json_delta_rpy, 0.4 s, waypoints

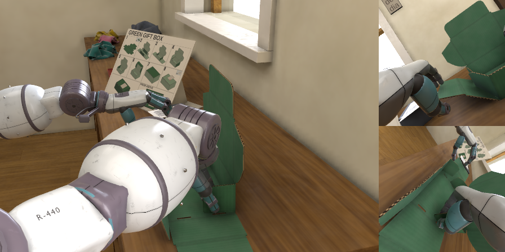R 686 -119 29, 37 -12 -92, 10 99 -9, 0, tips 21 47 152, 26 65 155, 7 62 152. L 652 231 81, 62 -7 -78, -78 9 -62, 60, tips 21 -18 153, 29 -98 154, 6 -98 155. Base. Camera 407 -845 535, 28 88 -38, 95 -30 -1

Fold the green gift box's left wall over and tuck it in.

{"right": {"position": {"x": -0.3, "y": -0.1, "z": -3.7}, "rotation": {"roll": -0.1, "pitch": 0.2, "yaw": 0.1}, "thumb": {"thumb_x": -1.2, "thumb_y": 27.2, "thumb_z": -11.1}, "index": {"index_x": 2.2, "index_y": -21.7, "index_z": -9.7}, "middle": {"middle_x": 0.1, "middle_y": -7.0, "middle_z": -4.0}}, "left": {"position": {"x": 20.9, "y": -14.3, "z": 28.1}, "rotation": {"roll": -0.1, "pitch": -1.5, "yaw": 0.5}, "grip": 0.51, "thumb": {"thumb_x": -0.1, "thumb_y": 0.0, "thumb_z": 0.0}, "index": {"index_x": 0.6, "index_y": 0.5, "index_z": 0.0}}}
